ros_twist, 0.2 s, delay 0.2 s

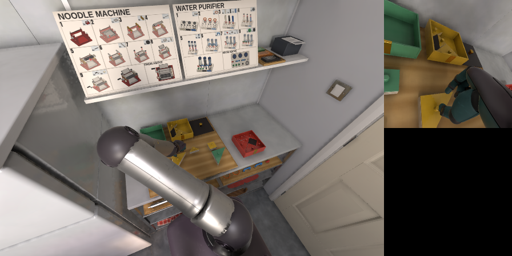R 535 38 903, 0 0 -100, 81 -58 0, 12, tips 15 27 124, 15 66 125, 6 43 74, -10 40 66, -22 39 60. Base. Camera 16 128 1697, 63 -23 -74, -34 -94 0

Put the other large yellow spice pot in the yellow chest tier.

twist: {linear: {x: 0.001, y: 0.001, z: -0.004}, angular: {x: 0.00, y: 0.00, z: 0.00}}
gripper: {position: 0.013}
thumb: {thumb_x: 0.000, thumb_y: 0.000, thumb_z: 0.000}
index: {index_x: 0.000, index_y: 0.000, index_z: 0.000}
middle: {middle_x: 0.000, middle_y: 0.000, middle_z: 0.000}
ring: {ring_x: 0.000, ring_y: 0.000, ring_z: 0.000}
little: {little_x: 0.000, little_y: 0.000, little_z: 0.000}
cmd_vel: {linear: {x: 0.000, y: 0.000}, angular: {z: 0.00}}
